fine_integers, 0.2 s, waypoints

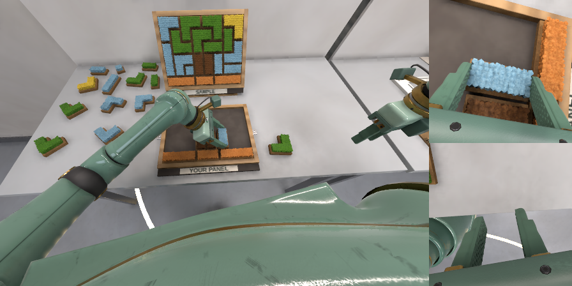R 249 -465 143, 0 0 -100, -2 -100 0, 36. L 408 -105 36, -11 -62 -77, -99 17 0, 69. Base. Head -14 61. Camera 149 -16 478, 47 -11 -88, -24 -97 0
24860,-46534,14274,31387,-321,35,3598,40799,-10480,3561,16459,-19543,5861,6898,0,0,0,-2385,10673

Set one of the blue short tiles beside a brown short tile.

24854,-46533,14271,31387,-322,34,3598,40710,-10572,3018,16463,-19539,5860,5904,-3,-2,-1,-2385,10673
